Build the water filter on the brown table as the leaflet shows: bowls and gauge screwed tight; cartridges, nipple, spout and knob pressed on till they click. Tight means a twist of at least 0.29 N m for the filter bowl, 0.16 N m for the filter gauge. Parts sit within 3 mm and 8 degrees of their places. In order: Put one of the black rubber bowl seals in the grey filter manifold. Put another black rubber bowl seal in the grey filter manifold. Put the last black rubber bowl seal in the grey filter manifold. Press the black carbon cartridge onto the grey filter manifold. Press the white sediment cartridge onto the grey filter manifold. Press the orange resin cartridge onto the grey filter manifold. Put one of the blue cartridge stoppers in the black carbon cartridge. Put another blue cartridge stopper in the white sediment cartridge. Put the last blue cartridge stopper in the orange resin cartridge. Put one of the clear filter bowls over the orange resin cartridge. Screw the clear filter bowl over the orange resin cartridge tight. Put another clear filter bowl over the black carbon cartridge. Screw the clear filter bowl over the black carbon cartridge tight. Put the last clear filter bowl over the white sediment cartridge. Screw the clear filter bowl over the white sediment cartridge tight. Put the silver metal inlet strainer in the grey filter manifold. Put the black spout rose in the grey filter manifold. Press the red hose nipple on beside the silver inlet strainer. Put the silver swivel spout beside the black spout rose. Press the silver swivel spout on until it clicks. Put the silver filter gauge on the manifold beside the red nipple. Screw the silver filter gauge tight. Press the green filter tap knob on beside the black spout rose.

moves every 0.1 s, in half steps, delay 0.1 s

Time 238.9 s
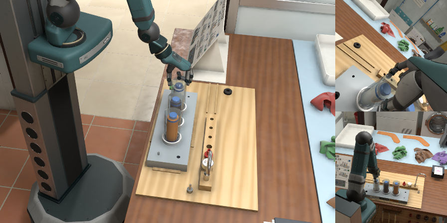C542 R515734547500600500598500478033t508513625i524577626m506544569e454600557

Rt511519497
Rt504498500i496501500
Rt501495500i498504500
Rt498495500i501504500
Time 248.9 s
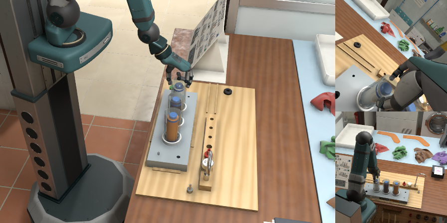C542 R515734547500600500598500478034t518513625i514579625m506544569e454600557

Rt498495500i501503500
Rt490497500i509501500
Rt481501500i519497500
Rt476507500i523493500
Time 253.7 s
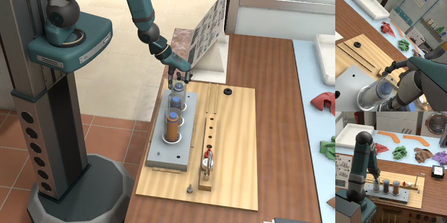C542 R515735547500600500598500478025t495519624i539572625m506544569e454600557

Ri489486497
Rt515512500i488486497
Rt516513499i488486496
Rt517514498i488485496
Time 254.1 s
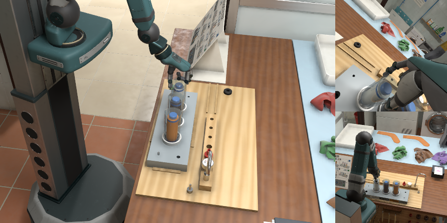C542 R515735547500600500598500478027t499517625i534574626m506544569e454600557

Rt517515497i488485496
Rt516517497i489483496
Rt514518497i491482497
R498498499i494481497
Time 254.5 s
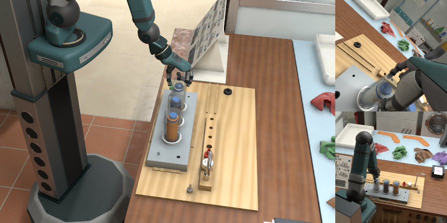C542 R515735547500600500598500478034t513512625i521578626m506544569e454600557

Rt503499500i495500500
Rt501495500i498503500
Rt498495500i500503500
Rt492497500i508502500
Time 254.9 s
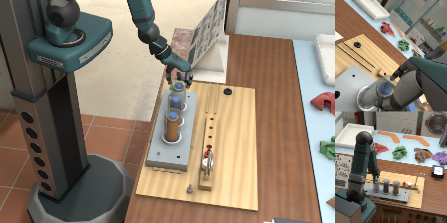C542 R515735547500600500598500478037t520511625i513581626m506544569e454600557

Rt482501500i517498500
Rt477506499i523494499
Rt479509499i519492500
Rt491511500i508490500
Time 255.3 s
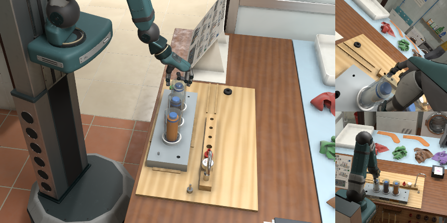C542 R515734547500600500598500478038t503509625i529580626m506544569e454600557

Rt503515501i497486499
Rt511519501i491482497
Rt514514501i490484497
Rt514512501i490485497
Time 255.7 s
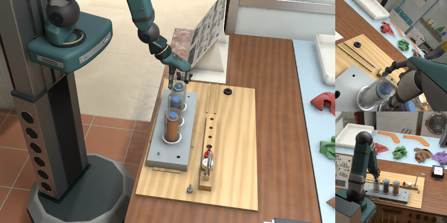C542 R515734547500600500598500478025t494519625i538572626m506544569e454600557

Rt515512500i489485496
Rt515513499i489485496
Rt516514498i488486496
Rt517515497i488485496
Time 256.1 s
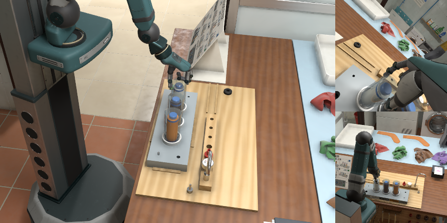C542 R515735547500600500598500478029t501515625i532575626m506544569e454600557

Rt517516497i488484496
Rt515517497i490483496
Rt512519497i493482497
Rt505500500i495500500
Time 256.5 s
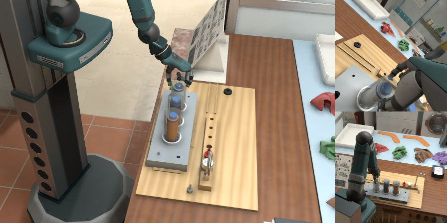C542 R515735547500600500598500478034t516512625i516579625m506544569e454600557

Rt502497499i498502500
Rt501495500i499503500
Rt497496500i504502500
Rt487499500i513500500
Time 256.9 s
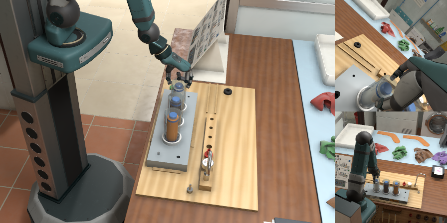C542 R515735547500600500598500478038t519510624i513582625m506544569e454600557

Rt478504500i521496500
Rt477508499i522492500
Rt486510500i513491500
Rt499514501i502487499
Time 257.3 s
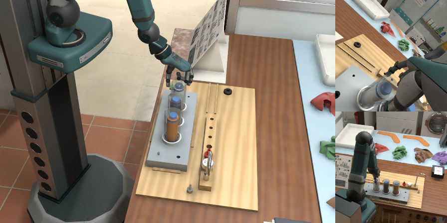C542 R515734547500600500598500478036t499511625i534579626m506544569e454600557

Rt508518501i493483498
Rt511518500i490482497
R500502500t514513501i490485497
Rt514512500i489486496
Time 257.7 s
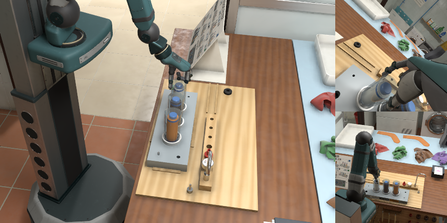C542 R515734547500600500598500478023t495520625i538572626m506544569e454600557

Rt516512499i488486496
Rt517513499i488486496
Rt518513498i488486496
Rt519515498i488485497
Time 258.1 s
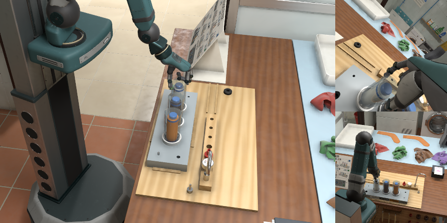C542 R515735548500600500598500478029t500516624i530575626m506544569e455600557

Rt520516498i489484497
Rt520517498i490483497
Rt519518498
Rt511512499i495487498
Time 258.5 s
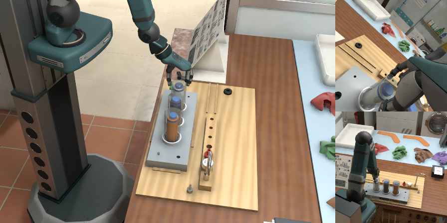C542 R516735549500600500598500479033t508513624i521578626m506544569e455600558

Rt510502500i495498499
Rt511495500i495505499
Rt509495500
Rt503496500i499503500
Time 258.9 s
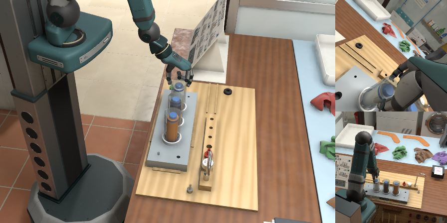C542 R516735548500600500598500479036t515511624i515580625m506544569e455600558

Rt499498500i501501500
Rt498499500i502500500
Rt500501500i499500500
Rt499501500i500501500m500499503
